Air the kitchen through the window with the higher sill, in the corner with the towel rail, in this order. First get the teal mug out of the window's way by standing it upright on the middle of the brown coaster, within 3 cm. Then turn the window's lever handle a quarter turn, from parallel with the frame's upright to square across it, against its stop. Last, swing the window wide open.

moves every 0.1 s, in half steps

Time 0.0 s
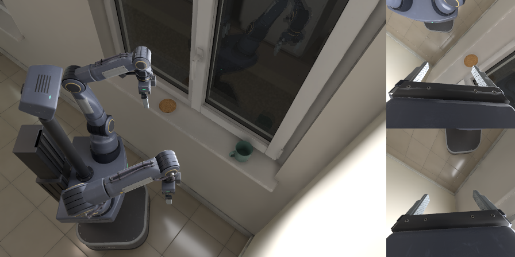C558 R488779353500600500497500600110e416737327 L460759453499600501498499600110e388731452

R497498499 L497498499
hold
L498498504
L498500508501496497500
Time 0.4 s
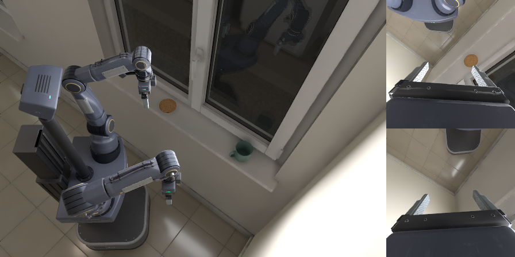C558 R488779353500600500497500600110e416737327 L460759454499600501498499600110e388731452

L497500514499492496500e494500516
L498498516499492496500e492502524
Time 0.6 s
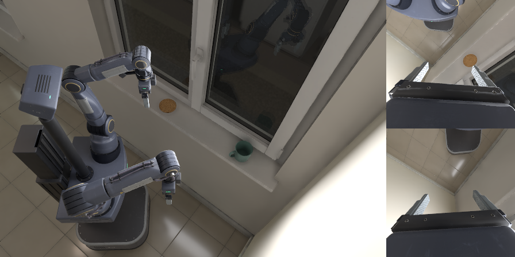C558 R488779353500600500497500600110e416737327 L460759455501600501495499600110e388731453

L499498520501490494500e493502529
L501500523501486494500e492502532
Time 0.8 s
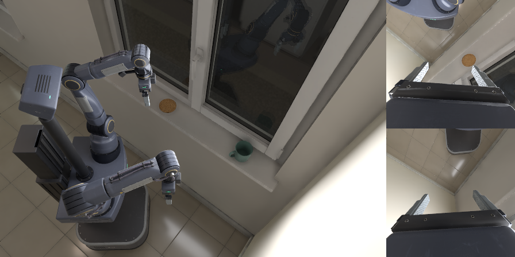C558 R488779353500600500498500600110e416737327 L460759457503600501492499600110e387732456

L503502527500484493500e492504536
L509506532500482493500e496504541
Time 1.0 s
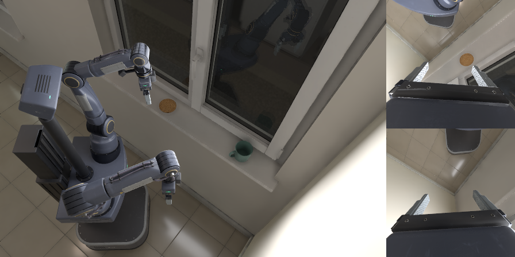C558 R488779353500600500497500600110e416737327 L460759459505600501486500599110e386732460

L514510532500482493500e498506544
L518512531500480493500e503508548
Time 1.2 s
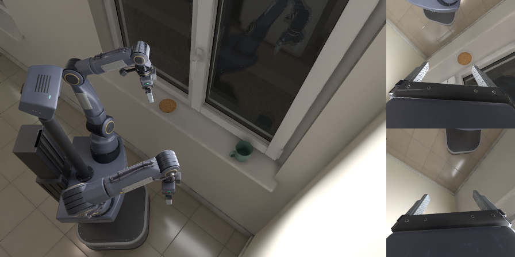C558 R488779353500600500497500600110e416737327 L462760463507600502479500598110e386732464

L522516531500480493500e508510549
L529522529501478494500e516510550
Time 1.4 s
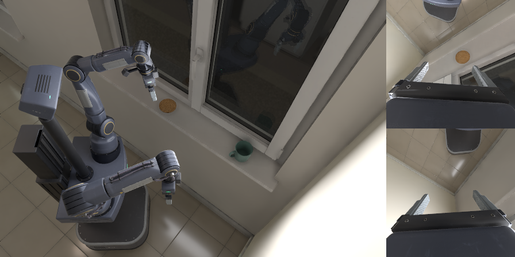C558 R488779353500600500498500600110e416737327 L465762466510599502472501596110e387733470

L536528526503478493500e523510550
L542532520504478495500e531512547
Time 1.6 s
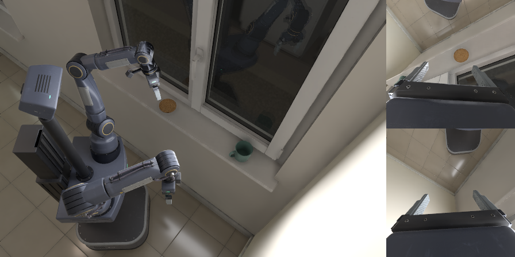C558 R488779353500600500497500600110e416737327 L468765469512599504465500593110e389734475

L549536513506480494500e538512544
L555540504506480494500e546512537
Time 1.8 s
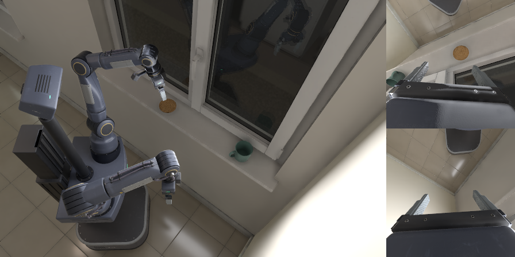C558 R488779353500600500497500600110e416737327 L474768471513599507457500590110e393736480

L558544493507482493500
L563548483510482493500
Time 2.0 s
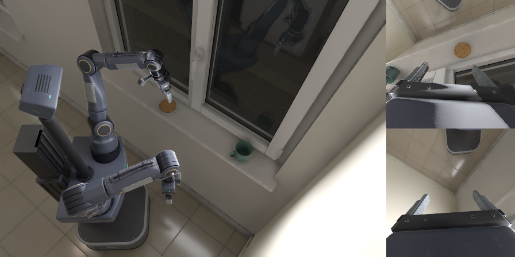C558 R488779353500600500497500600110e416737327 L480773470515598510451498587110e399737483

L563550473512484492500e564510511
L565550460515486490500e565508498
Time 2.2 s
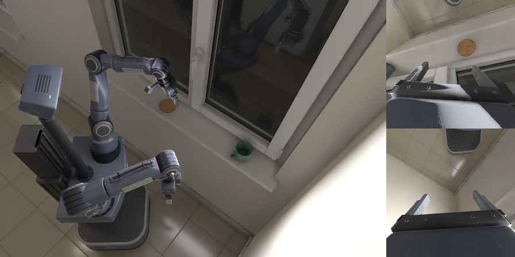C558 R488779353500600500498500600110e416737327 L487779468516598515446496584110e406738485

L561548451516488487500e565506486
L560548442517492486500e567506478
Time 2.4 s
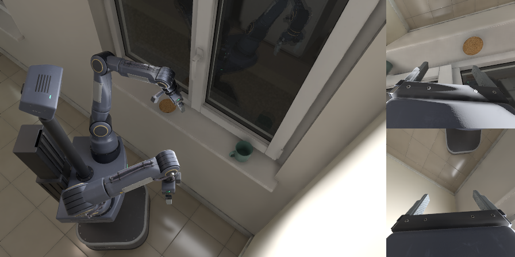C558 R488779353500600500497500600110e416737327 L494784463519596522442493581110e412739483

L559546433518494484500e566506466
L553542424518496481500e561504455
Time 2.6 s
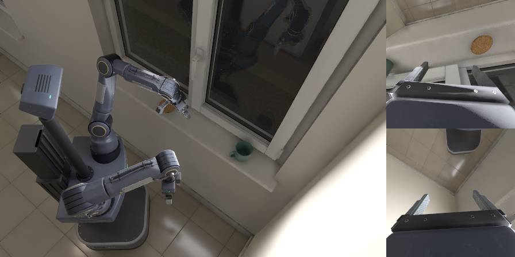C558 R488779353500600500497500600110e416737327 L500789457523593528440491579110e419739480

L549540418519498478500e554504448
L541534413518502476500e547502440
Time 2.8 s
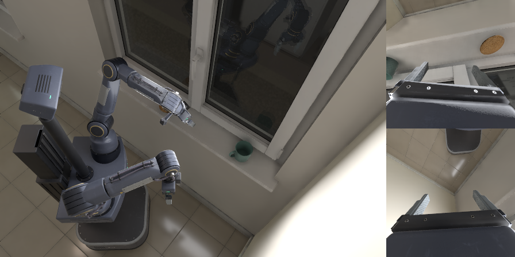C558 R488779353500600500498500600110e416737327 L506793449529589535438490578110e425740475

L535532410517504475500e542502437
L527524413514506474500e531500434
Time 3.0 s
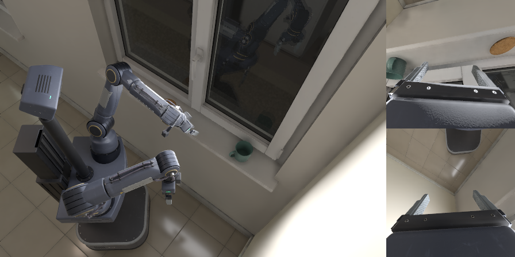C558 R488779353500600500498500600110e416737327 L510796439537584540438490578110e430740468

L523522411514508474500e526500430
L516518415512508475500e519502430
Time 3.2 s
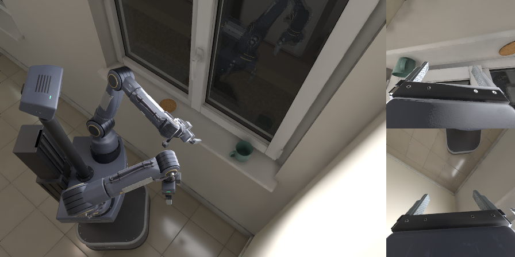C558 R488779353500600500497500600110e416737327 L512799430546578543439492579110e432740461

L511516419511510476500e511502433
L506512422510512475500e506502436
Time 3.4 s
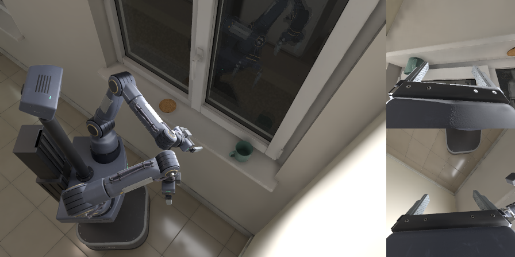C558 R488779353500600500498500600110e416737327 L514801422553572545441494581110e434740454

L503508428508512476500e502502441
L499506436506510480500e499502448
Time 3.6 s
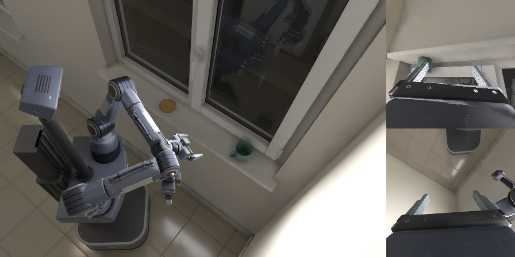C558 R488779353500600500497500600110e416737327 L515802414562565544444496583110e434740448

L497504445503510483500e496502454
L495504453503508486500e495502460
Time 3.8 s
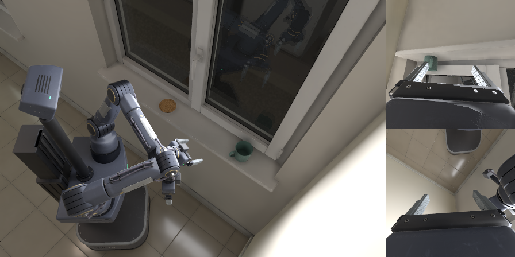C558 R488779353500600500497500600110e416737327 L515802408567561543447498585110e434741443

L496502462504508488500e495502467
L496500472503506491500e496502476
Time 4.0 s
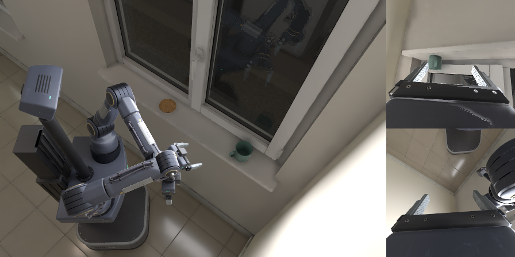C558 R488779353500600500497500600110e416737327 L514803403570557542449499586110e433741439

L496500483501504494500e497502485
L497500492501502497500
